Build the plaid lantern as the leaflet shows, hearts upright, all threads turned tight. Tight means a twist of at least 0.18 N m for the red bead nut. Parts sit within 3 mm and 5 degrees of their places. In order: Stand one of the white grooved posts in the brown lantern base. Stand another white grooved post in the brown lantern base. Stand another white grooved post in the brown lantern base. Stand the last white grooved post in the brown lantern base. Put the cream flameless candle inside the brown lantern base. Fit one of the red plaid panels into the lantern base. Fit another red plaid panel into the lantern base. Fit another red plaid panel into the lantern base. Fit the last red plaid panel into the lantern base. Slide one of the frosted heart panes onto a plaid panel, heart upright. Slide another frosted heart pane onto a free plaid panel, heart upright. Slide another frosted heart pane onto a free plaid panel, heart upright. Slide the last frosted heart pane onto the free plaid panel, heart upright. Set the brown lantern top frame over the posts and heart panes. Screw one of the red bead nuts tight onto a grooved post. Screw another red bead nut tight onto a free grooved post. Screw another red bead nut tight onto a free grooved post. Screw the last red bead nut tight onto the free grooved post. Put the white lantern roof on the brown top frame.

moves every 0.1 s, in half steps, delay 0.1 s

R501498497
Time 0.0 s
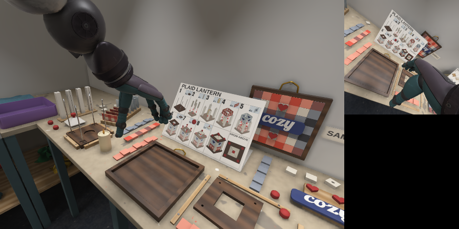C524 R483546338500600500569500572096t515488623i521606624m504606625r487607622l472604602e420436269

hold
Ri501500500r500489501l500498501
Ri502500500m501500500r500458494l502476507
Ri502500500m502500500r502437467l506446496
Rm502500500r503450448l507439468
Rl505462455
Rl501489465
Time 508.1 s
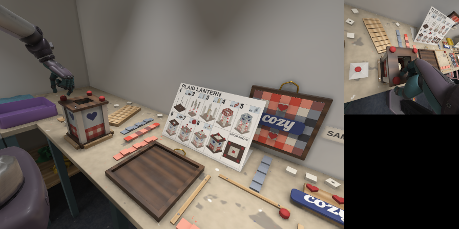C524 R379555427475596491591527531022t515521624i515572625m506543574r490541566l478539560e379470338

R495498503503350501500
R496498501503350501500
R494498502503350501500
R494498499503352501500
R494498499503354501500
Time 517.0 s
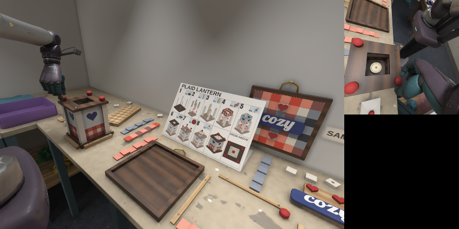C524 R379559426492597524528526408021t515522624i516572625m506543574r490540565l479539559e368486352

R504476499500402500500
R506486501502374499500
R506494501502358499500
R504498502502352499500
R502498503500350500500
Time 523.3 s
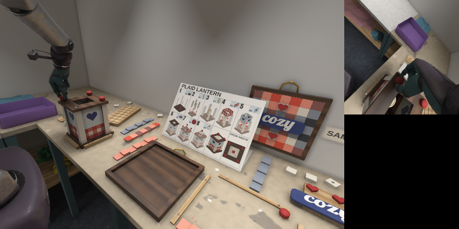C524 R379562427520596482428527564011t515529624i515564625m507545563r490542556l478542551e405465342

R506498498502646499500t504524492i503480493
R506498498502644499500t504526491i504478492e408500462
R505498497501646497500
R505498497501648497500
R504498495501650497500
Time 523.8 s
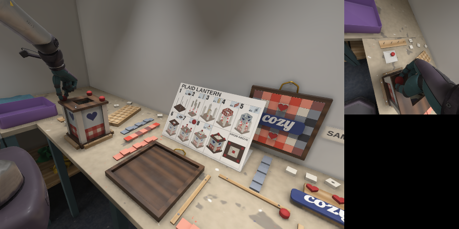C524 R379562427497596473507527596010t515529624i517564625m507545563r490543556l478542551e392464335

R506498494501652497500t506526490i502477491
R505498492499652496500
R503498491498652497500e410560527
R502498492498652497500
R501498490499652498500
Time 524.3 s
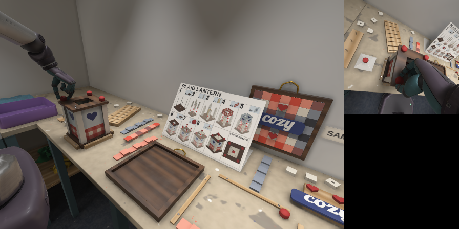C524 R379562427475596489587527541010t514530624i517564625m507545563r489543556l478542551e374471336

R499498491499652498500t507525491i502478492
R499498491497652499500
R497498492497652499500t506524492i502479493
R497498492496652501500t504522492i502480493
R496498493498634501500t503520493i502482494
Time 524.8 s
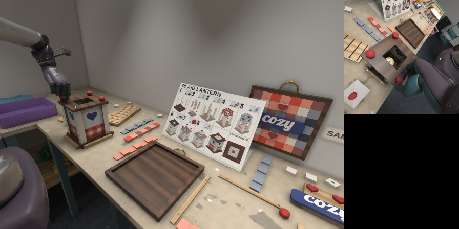C524 R379562427479596516578527444010t517530624i516565625m507545563r489543556l478542551e364483345

R498498494498608501500t502518494i502484495
R498498494498570501500t502516495i502485496
R501498494498538501500i502486496
Rt502515495
Rt502515496i502487496
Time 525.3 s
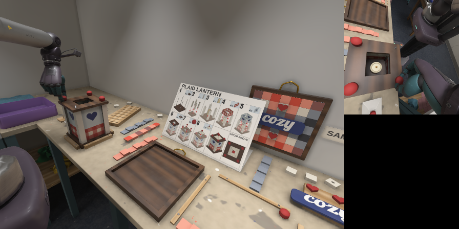C524 R379562427494596526523526406010t517529624i515565625m507545563r489543556l478542551e365488352

hold
Rt501517495i502486496
Rt501511497i501491498
Rt500502500i500499500
Rt500498500i500502500
Rt500497500i500504500
Rt500494500i500507500m500500502r500499501l500499501
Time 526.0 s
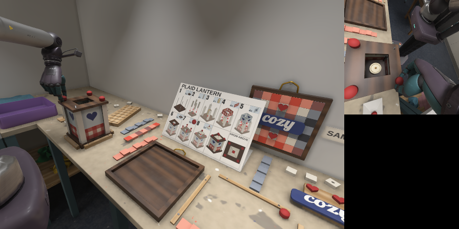C524 R379562426494596526521526406014t516527625i515566625m507545563r489543556l478542551e366488352

Rt500494499m500499506r500499502
Rt499496499i500505500m500498507r500498506l501498505
Rt499499500i500505501m500499507r500499504l501499504
R499496498i500504500m500500506l501498504
R501488497i500505500r501498503l501500504
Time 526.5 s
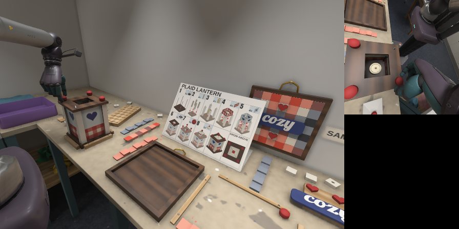C524 R379562426494597526521526406021t516521624i515571625m507543571r490541561l478540555e366488352

R501476497500492500500r501498503e496500498
R503466498500470500500i500500501r500499503l500500502
R502466499499438498500i500497501l500500501
R504476499497402499500i500497500r500501501
R504486502496374498500r500501501
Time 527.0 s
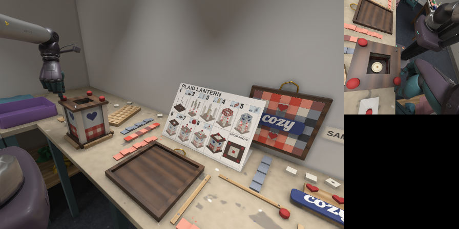C524 R379557426488597523546526415022t515521625i515573626m507543574r490539565l479539559e365486350

R504494502498358497500r500501501
R502496503499352496500
R502498503499350496500r500500501
R501498502499348496500
R499498503501348494500e540442440
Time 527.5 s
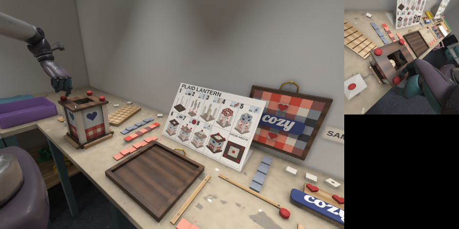C524 R379556427476597504596524484022t515521625i515572625m507543574r490540566l479539559e367479341

R497498502503348493500
R497498502504348495500
R496500501505350497500
R498498501506352498500
R496498501506356498500
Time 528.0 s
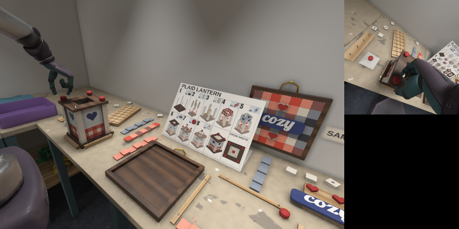C524 R379556427487598483561522576022t515521625i515572625m507543574r490540566l479539559e379467331

R497496499507362500500
R496496498507368500500
R498496497506372501500
R498496497506374501500e575500530
R498496497505372504500
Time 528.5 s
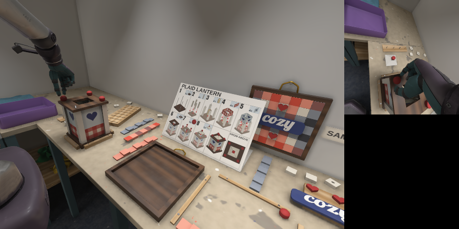C524 R379556426506598481474520594022t515521625i515572625m507543574r490540566l479539559e398461331

R498498497503364505500
R498498497502356506500
R498496497500350507500
R499496496501350509500e544550586
R501496494498350508500
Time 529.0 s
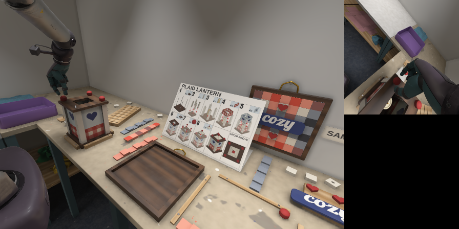C524 R378556427517598495407518531022t515521625i515572625m507543574r490540566l479539559e411465342

R503498493498350508500
R503498493497348507500
R504498495496348505500
R504498495495348503500e477568577
R504498495494350502500
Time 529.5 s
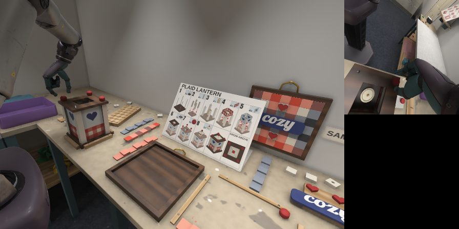C524 R379556427509599511434514426022t515521625i515572625m507543574r490540566l479539559e414479362

R504500495493350500500
R504504495494360499500
R503514498494382499500
R502522496496414498500
R502528496496450498500
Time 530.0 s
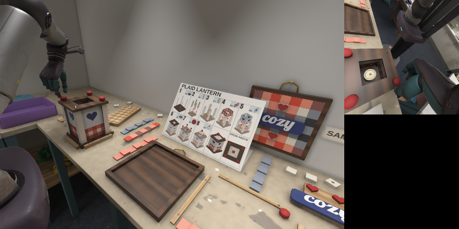C524 R379557427498599511512512401022t515521625i515572625m507543574r490540566l479539559e408486368

R501526497
R501520497
R499514496
hold
R501502497
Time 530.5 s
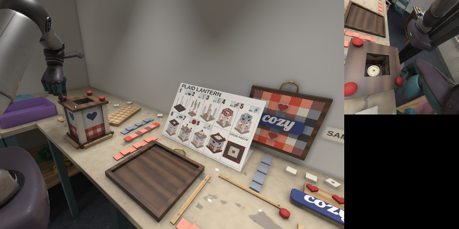C524 R379562426497599510527510404022t515521625i515572625m507543574r490540566l479539559e406488370

hold
hold
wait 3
Rt500506500i500495500
hold
Rt500506500i500495500
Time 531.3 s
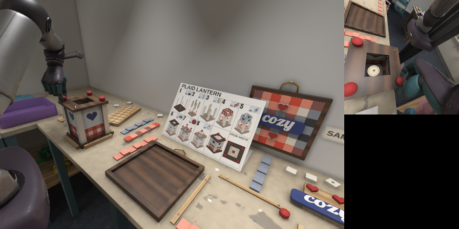C524 R379562427497599510527510404018t515524625i515570625m507543574r490540566l479539559e406488370

Rt500504500i500495500
Rt500506499i500495499
R499498496502504499500t501519494i502483494m500500498r500500498l500500498
R499498496502522499500t502524491i504479492m500500497r500500497l501500497
R498498497500546500500m500500497
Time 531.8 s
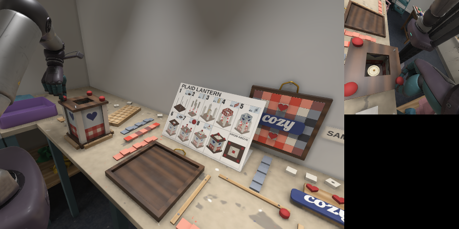C524 R379562427497599510527510404010t516529625i515564625m507543573r490540566l479539559e406488370

R498498497501580502500t502526490i504477491m500500497r500500497l501501497
R499498496501608502500t503532487i503471487m500500497r500500497e528488491
R499498496501626502500t505533486i502470486m500500497r500500497l500500498
R498498497501634502500t508532486m500500497r500500497l500500498
R497496499501636502500t509530488i501474489m500500497l500500498
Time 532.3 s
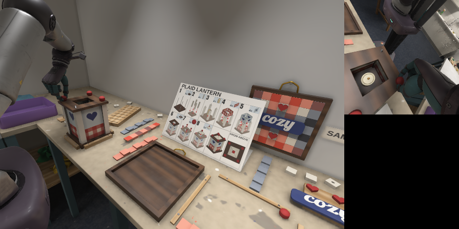C524 R379562427503599510474511404008t511530624i519562625m507544568r490540561l479540555e411486369

R497496499501638502500t510527490i501478491m500500497r500501497l500501498
R499498498501638502500t509524491i499480492m500500497l500501498
R499498498501638502500t510523492i497481492m500501498e508434425
R500498500501638502500t508521493i500484494r499501499l500501499
R500498500501638502500t506518494i502487496m500501499
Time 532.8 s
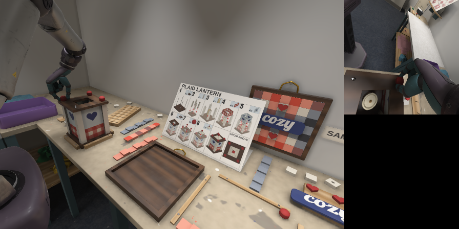C524 R379562427510599504407511466009t515529624i516563624m507544564r491541557l479541552e417476358

R502498499501638502500t503515495i501490497r499501499
R501496497503636501500t502514496r500502499
R501498497502634499500t502517495i502487496
R501496497502630499500t502521493i503482494e430466426
R501496497503614501500t502522493i503481494
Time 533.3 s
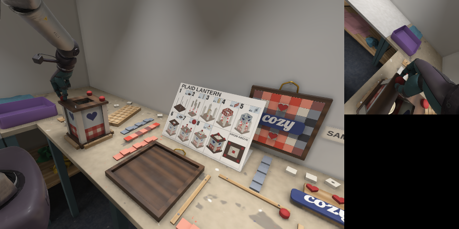C524 R379562427509599493419511557010t518530624i515564625m507545563r490543556l478542551e412464342

R501496497504592499500i503480493
R501496497504560499500
Rt503520494i503481494
Rt503519494i503483494
Rt503518494i503484495
